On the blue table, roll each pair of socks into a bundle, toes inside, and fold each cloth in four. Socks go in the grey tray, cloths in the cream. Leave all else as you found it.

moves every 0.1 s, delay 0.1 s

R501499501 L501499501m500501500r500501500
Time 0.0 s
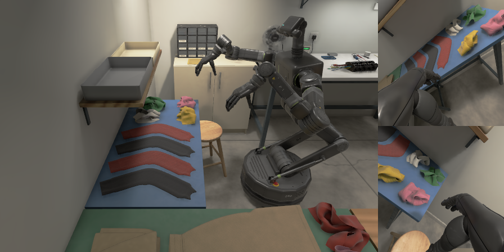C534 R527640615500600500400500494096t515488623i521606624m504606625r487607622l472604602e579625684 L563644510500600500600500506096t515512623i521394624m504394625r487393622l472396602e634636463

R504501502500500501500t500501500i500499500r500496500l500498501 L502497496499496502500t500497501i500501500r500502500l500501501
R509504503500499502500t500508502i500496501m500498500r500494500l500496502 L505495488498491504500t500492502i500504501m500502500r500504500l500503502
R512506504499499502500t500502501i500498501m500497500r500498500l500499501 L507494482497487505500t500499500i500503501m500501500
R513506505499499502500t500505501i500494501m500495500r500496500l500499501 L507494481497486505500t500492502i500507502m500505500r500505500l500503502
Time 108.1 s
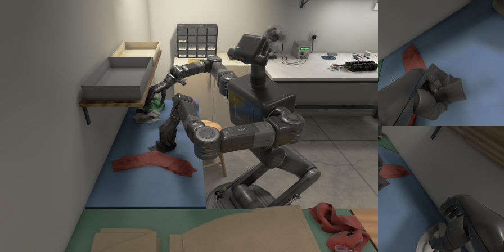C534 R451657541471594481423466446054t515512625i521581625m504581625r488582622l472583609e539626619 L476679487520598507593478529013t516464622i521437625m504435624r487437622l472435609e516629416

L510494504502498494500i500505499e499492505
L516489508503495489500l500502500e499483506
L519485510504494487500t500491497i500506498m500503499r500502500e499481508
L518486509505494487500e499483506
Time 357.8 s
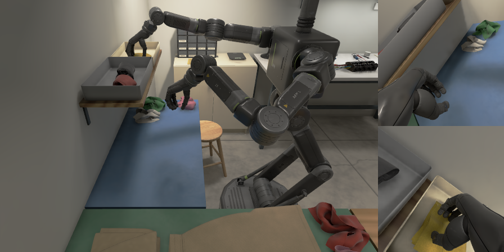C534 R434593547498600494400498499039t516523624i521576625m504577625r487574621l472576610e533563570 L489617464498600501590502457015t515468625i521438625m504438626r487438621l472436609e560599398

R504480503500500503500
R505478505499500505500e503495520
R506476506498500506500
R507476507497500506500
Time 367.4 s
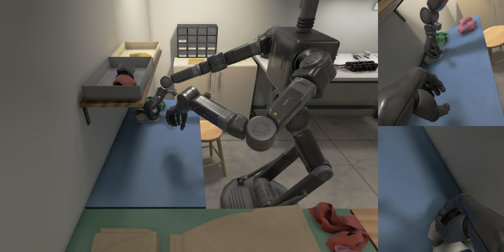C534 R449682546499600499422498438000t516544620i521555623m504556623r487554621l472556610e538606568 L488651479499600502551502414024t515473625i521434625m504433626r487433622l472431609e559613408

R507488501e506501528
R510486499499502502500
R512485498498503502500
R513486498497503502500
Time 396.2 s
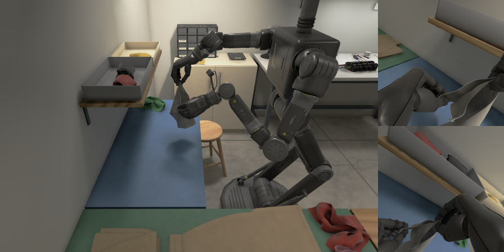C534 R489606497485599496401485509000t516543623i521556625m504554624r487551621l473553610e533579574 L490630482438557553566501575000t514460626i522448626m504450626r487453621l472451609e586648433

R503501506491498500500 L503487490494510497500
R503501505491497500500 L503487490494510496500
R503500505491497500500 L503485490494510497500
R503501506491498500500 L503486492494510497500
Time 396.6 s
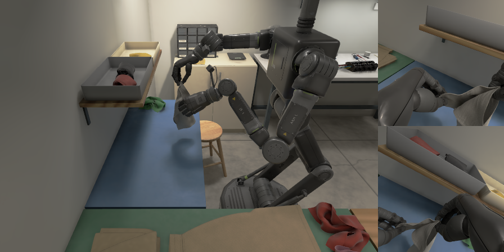C534 R490607499485597482401486507000t516543623i521556625m504554624r487551621l473553610e534583582 L491625478449565556576504565000t514460626i521448626m504450626r487453621l472451609e581643424

R503501506490498500500 L502484494492510496500
R504501506489498499500 L502480497490510496500e478478485
R504501506489498499500 L503478499489510497500
R504502505489498500500 L503479499489510497500
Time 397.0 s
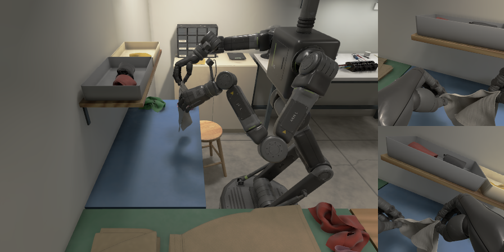C534 R491607500487594468401488506000t516543623i521556625m504554624r487551621l473553610e537588589 L493619475461574555585506552000t514460626i521448626m504450626r487453621l472451609e574636417

R503502505489498500500 L503479498489510497500
R504502504489498499500 L502479498489510497500
R505503501489498500500 L502480501489509497500
R506505497489499500500 L501482503489508497500
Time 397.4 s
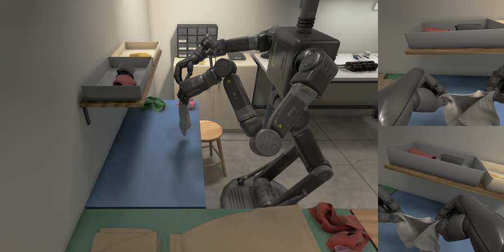C534 R492608501489587452401490504000t516543623i521556625m504554624r487551621l473553610e541594596 L494610474472584546592510537000t514460626i521448626m504450626r487453621l472451609e565626414

R506505495488499500500 L501483505489507498500
R506506494488499501500e509514508 L501483505489507498500
R506506494489499501500e509515507 L502483505488507498500
R506506494489499500500 L502483504488506498500
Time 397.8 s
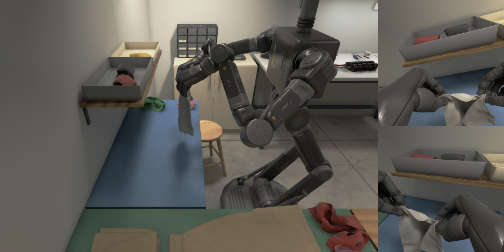C534 R494611499489578438401490504000t516543623i521556625m504554624r487551621l473553610e545601600 L494604475481592534596511525000t514460626i521448626m504450626r487453621l472451609e556617415

R506506495488499500500 L501483504488506498500e483471501
R506506495489499501500 L501484505489507497500e485466496
R506506494489499501500 L502483504489507497500e487465496
R506506494489499501500 L502484504489506498500e488468499
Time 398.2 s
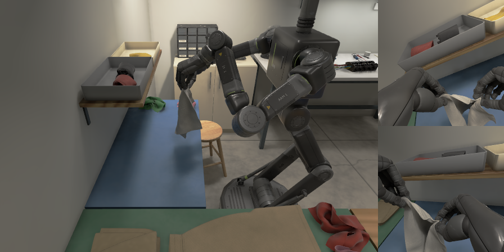C534 R496613496490566426401490505000t516543623i521556625m504554624r487551621l473553610e550609602 L494597476487597518599511513000t514460626i521448626m504450626r487453621l472451609e549605416

R505504496t500506498i499495498m500499500r500501500l500502500 L501489502493504499500e493480499
R503502499498500500500t500498500i500499499m500503500r500506501l500505500 L501496501e498493499
R501500499t499492501i500503500m500506501r500508500l498509500
R501501500t499492502m500505501r500507500l500505499
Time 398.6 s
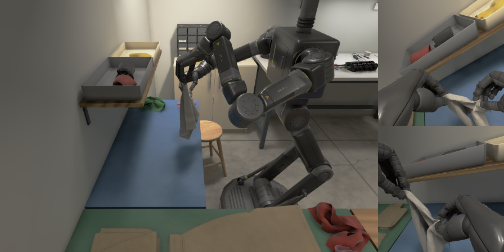C534 R498615494490558419401490505000t516542623i521556625m504554624r487553621l473555610e553614602 L495593477490599509599510506000t513460626i521449626m504450626r487453621l472451609e546596415

Rt500489502i500507501m500507501r500508500l501506500
R502500500t500495500i500504500m500503500r500504500l501504500
R502500500t500494500i500506500m500506500r500507500l500508500
R503501502t500499500i500501500m500501500r500501500l499503500
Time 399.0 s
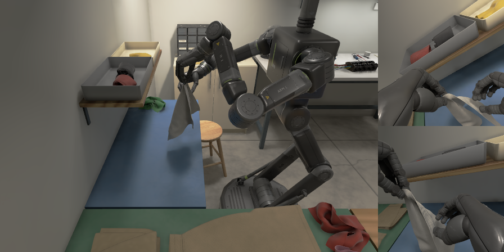C534 R498616494490558419401490505013t515533625i521561625m504561625r487561621l473562609e553615602 L495593477490599509599510506000t513460626i521449626m504450626r487453621l472451609e546596415

R505505516498502499500t500496500i500504500m500504500r500504500l500505500
R508509531497505498500i500502500l500502500
R510511539496506497500i500503500m500503500r500503500l500503500
R510512538496506497500
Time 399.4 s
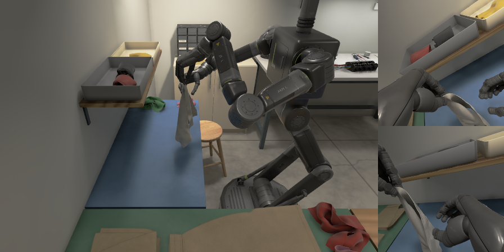C534 R500618500488557418401492508022t515528624i521565625m504566625r487566621l472568609e559616608 L495593476490599509599510506000t513460626i521449626m504450626r487453621l472451609e546596415

R508517528498506497500e524503521
R505523517499505498500e518506511
R504526511500504498500
R504527510500504498500
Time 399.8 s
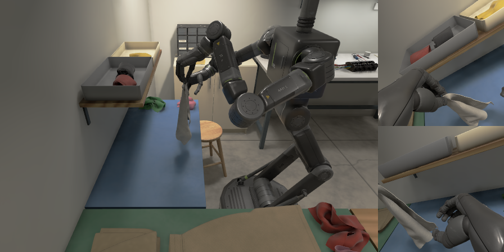C534 R503624512484554417401496516025t515527624i521567625m504567625r487567621l472569609e569619617 L495593477490599509599510506000t513460626i521449626m504450626r487453621l472451609e546596415

R505525511500504498500
R505524511500504498500
R503514507500503499500
hold
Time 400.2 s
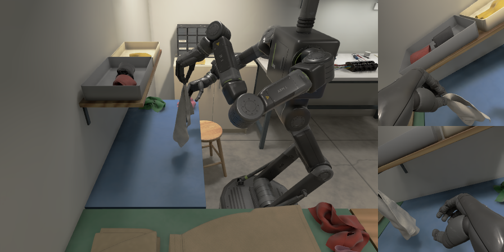C534 R504637517481555418403499523025t515527624i521567625m504567625r487567621l472569609e577623619 L495593477490599509599510506000t513460626i521449626m504450626r487453621l472451609e546596415

hold
hold
hold
R501499500
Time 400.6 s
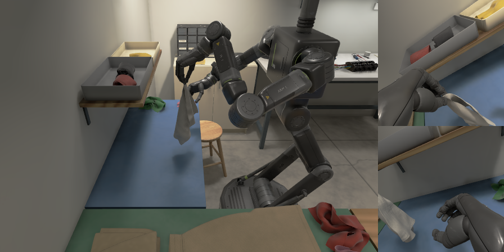C534 R504638518480555419403500524025t515527624i521567625m504567625r487567621l472569609e578624618 L495593477490599509599510506000t513460626i521449626m504450626r487453621l472451609e546596415

R501499499
hold
R501499499
hold
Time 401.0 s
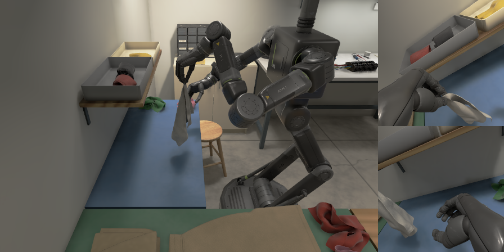C534 R504639518480555419403500524025t515527624i521567625m504567625r487567621l472569609e577624618 L495593477490599509599510506000t513460626i521449626m504450626r487453621l472451609e546596415

hold
hold
hold
hold
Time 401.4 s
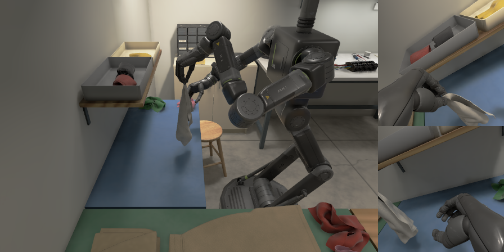C534 R504639518480555419403500524025t515527624i521567625m504567625r487567621l472569609e577624618 L495593477490599509599510506000t513460626i521449626m504450626r487453621l472451609e546596415

hold
hold
hold
hold
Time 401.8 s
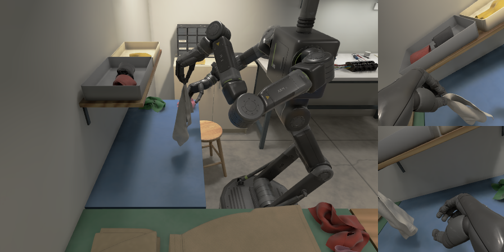C534 R504639518480555419403500524025t515527624i521567625m504567625r487567621l472569609e577624618 L495593477490599509599510506000t513460626i521449626m504450626r487453621l472451609e546596415

hold
hold
hold
hold
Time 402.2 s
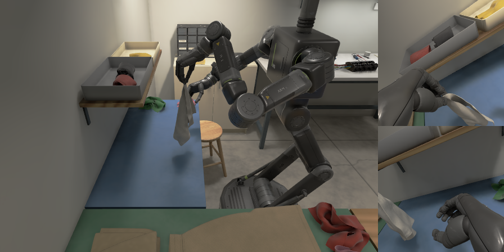C534 R504639518480555419403500524025t515527624i521567625m504567625r487567621l472569609e577624618 L495593477490599509599510506000t513460626i521449626m504450626r487453621l472451609e546596415

hold
hold
hold
hold
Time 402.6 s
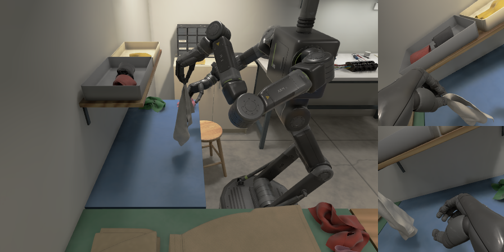C534 R504639518480555419403500524025t515527624i521567625m504567625r487567621l472569609e577624618 L495593477490599509599510506000t513460626i521449626m504450626r487453621l472451609e546596415

hold
hold
hold
hold
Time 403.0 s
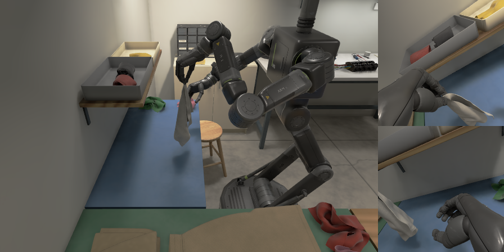C534 R504639518480555419403500524025t515527624i521567625m504567625r487567621l472569609e577624618 L495593477490599509599510506000t513460626i521449626m504450626r487453621l472451609e546596415

hold
hold
hold
hold
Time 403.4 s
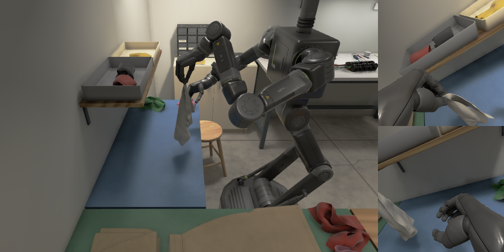C534 R504639518480555419403500524025t515527624i521567625m504567625r487567621l472569609e577624618 L495593477490599509599510506000t513460626i521449626m504450626r487453621l472451609e546596415

hold
hold
R505499493500506500500
R509500487500512500500t500499500
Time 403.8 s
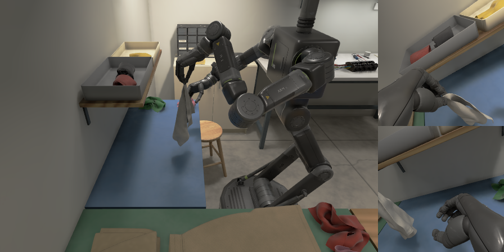C534 R504639518480555419403500524025t515527624i521567625m504567625r487567621l472569609e577624618 L495593477490599509599510506000t513460626i521449626m504450626r487453621l472451609e546596415

R512499484500515500500e503528470
R511499484500515500500
R510499484500515500500
R510499484500514500500i500501500m500501500r500501500l500501500
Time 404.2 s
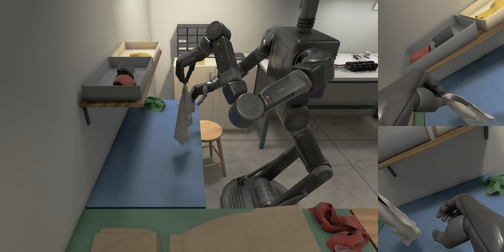C534 R507638513466555423408500540025t515527624i521567625m504567625r487567621l472569609e579635606 L495593477490599509599510506000t513460626i521449626m504450626r487453621l472451609e546596415

R511499484500514500500
R511499484500515501500
R511500484500515501500e503515459
R509500485500514500500
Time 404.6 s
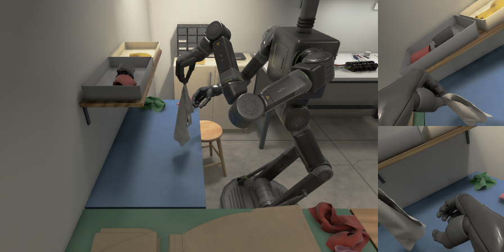C534 R511639506448554434421500561026t515526624i521568625m504568625r487568622l472570609e581645589 L495593477490599509599510506000t513460626i521449626m504450626r487453621l472451609e546596415

R501499488500508500500
R494500490
R490500492
R489500492
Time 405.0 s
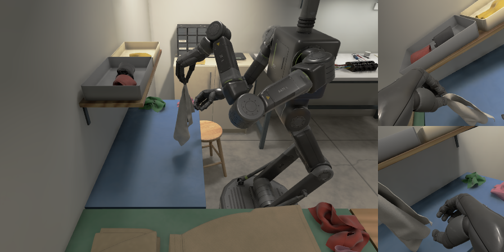C534 R511639500440554441430500571026t515526624i521568625m504568625r487568622l472570609e580648578 L495593476490599509599510506000t513460626i521449626m504450626r487453621l472451609e546596415

R490500492
R490499491
R490499491
R491500492e491497492
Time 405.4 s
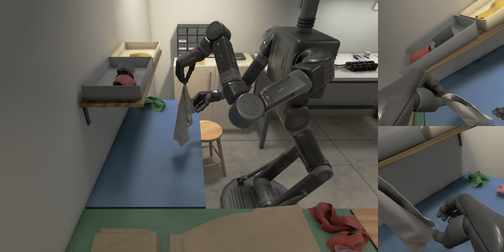C534 R506639496440554441429500571026t515526624i521568625m504568625r487568622l472570609e577647573 L495593477490599509599510506000t513460626i521449626m504450626r487453621l472451609e546596415

R495500496e494497495
Re498499498
R501498501
Rt500502500i500498500m500498500r500498500l500498500
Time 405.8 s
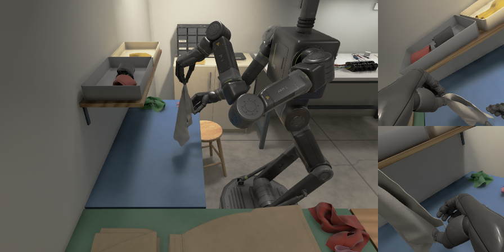C534 R503640494440554441430500571026t515526624i521568625m504568625r487568622l472570609e575646571 L495593476490599509599510506000t513460626i521449626m504450626r487453621l472451609e546596415

Rt501504500m500499500
R501499501t500501500m500498500
Rt500504499i500498499
Rt500501500i500497500m500497500r500497500l500497500
Rt500502500i500499500m500499500
Rt501506499i500497500
Rt500499500i499500500m500499500
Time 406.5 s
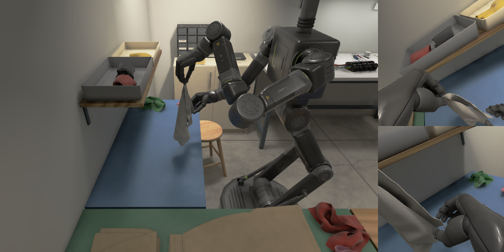C534 R503639494440554441429500571019t515530624i521564625m504565625r487564622l472566609e575646571 L495593476490599509599510506000t513460626i521449626m504450626r487453621l472451609e546596415

Rt500503499i500497499m500498499r500498500l501498500
Rt499498501i500499500m500498500
R500499501t500501500i501500500m499500500
Rt500505499i500498500m500499500l500499500
R501499501t500500501i500500501m500498500
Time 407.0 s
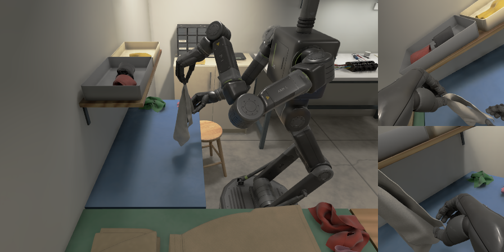C534 R503639494440554441429500571015t515532624i521562625m504563625r487562621l473564609e575646571 L495593476490599509599510506000t513460626i521449626m504450626r487453621l472451609e546596415

Rt500501500i499500500m500499500
Rt501506498i500497499m500498499
Rt500499500i500499500m500499500
Rt500500501i500499501m500498501r500497500l500498500
Rt499497501i500502501m500501501
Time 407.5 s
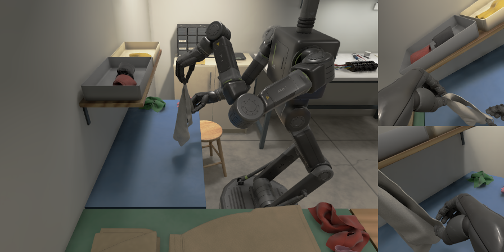C534 R503640494440554441429500571009t516536623i521560625m504561625r487562621l473563609e575646571 L495593476490599509599510506000t513460626i521449626m504450626r487453621l472451609e546596415

Rt500506499i500497499m500499500r500498500
Rt500501500i500498500
Rt500504499i500496499m500497499r500498500l500497500
Rt500499501i500498500m500496500
Rt500502500m500499500l500498500
